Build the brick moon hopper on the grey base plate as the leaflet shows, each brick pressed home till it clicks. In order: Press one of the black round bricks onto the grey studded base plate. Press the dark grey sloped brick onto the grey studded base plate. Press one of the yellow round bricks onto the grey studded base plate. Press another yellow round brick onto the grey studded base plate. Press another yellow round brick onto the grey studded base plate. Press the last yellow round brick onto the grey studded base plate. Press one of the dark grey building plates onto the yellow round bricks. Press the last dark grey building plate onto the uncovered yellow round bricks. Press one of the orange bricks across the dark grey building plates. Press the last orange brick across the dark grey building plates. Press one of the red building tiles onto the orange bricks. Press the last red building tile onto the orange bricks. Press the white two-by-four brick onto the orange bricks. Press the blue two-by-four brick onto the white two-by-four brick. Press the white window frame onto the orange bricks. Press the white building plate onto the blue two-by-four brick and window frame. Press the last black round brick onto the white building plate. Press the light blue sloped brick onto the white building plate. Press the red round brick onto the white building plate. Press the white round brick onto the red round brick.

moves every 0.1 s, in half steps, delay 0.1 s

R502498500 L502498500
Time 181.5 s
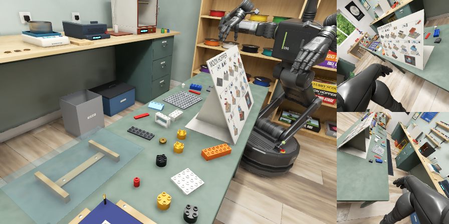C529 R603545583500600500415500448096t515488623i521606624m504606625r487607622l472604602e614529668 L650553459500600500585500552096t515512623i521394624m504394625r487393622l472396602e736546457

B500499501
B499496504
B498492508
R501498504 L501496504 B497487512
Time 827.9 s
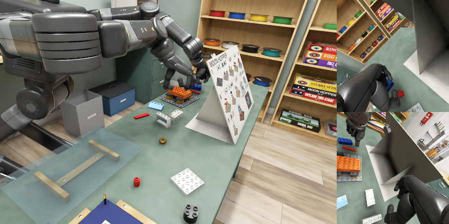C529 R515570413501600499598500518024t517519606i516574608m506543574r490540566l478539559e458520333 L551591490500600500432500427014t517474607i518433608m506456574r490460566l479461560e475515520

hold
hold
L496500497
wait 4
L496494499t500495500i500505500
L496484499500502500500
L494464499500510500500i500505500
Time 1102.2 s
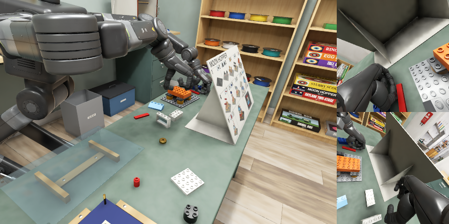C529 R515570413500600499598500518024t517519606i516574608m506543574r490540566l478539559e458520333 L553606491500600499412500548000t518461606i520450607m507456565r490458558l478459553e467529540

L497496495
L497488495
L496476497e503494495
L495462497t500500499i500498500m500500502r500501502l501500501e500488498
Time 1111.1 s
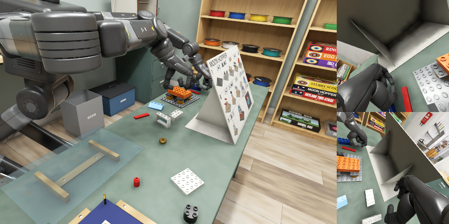C529 R515570413501600499598499518024t517519606i516574608m506543574r490540566l478539559e457520333 L554598491500600500412500548000t518464606i519443607m507457567r490459560l479460554e467525540

Lt500508500m499499506r500500504
L496500497r500500502l500500502
Lm500500503
L495496497r500500501
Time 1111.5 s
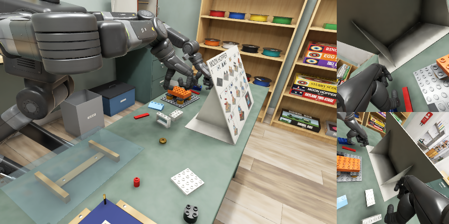C529 R515570413501600499598500518024t517519606i516574608m506543574r490540566l478539559e457520333 L554598491500600499412500548014t517474607i517432608m506456574r490460565l479461559e467525541

L495490497
L496474497500494500500
L496456497500486500500
L495450497502472500500
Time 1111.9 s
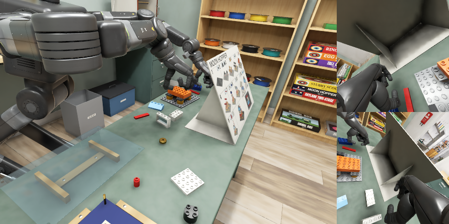C529 R515570413501600499598500518024t517519606i516574608m506543574r490540566l478539559e457520333 L554594491500600499411500545015t518474607i517432608m506456574r490460566l479461560e467524541

L495460497502456500500
L495478497502444500500e509462473
L495492497500436500500e515472466
L495498497500432498500e516494469
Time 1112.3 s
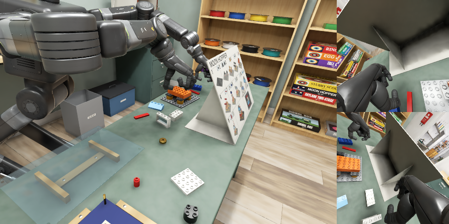C529 R515570413501600499598500518024t517519606i516574608m506543574r490540566l478539559e457520333 L554587491500600500401500516015t518474607i517432608m506456574r490460566l479461560e467515539

L495500497500432500500
L495500497500432500500
L495502497500432500500
L495502497500434500500
